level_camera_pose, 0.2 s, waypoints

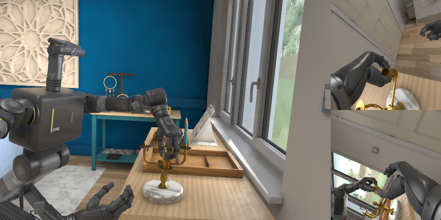R -119 331 661, 44 -42 80, 86 -5 -50, 50, tips 15 14 125, 24 79 125, 6 79 125, -10 40 66, -21 39 59. L 14 280 832, -2 100 -2, -61 0 80, 23, tips 15 -27 124, 24 -63 125, 6 -67 125, -10 -43 56, -22 -42 51. Base. Camera 499, 1 14 99, 100 -5 0
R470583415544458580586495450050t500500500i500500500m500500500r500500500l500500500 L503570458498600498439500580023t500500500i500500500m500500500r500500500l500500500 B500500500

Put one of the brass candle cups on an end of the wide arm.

Rr500501500 L504570458498600499439500580026t500502500i500498500m500499500
